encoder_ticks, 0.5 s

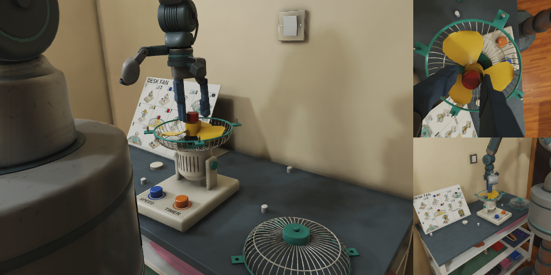R joints -31 35 118 -1 26 -41, 440 243 239, 1 0 -100, -96 29 -1, 46. Torso joints 411. Base. Camera 12 -460 464, 54 77 -33, 81 -59 -4
1697,2449,3390,2038,2346,1577,46,411,0,0,2048

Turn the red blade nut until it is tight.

1729,2445,3399,2058,2344,822,46,411,0,0,2048
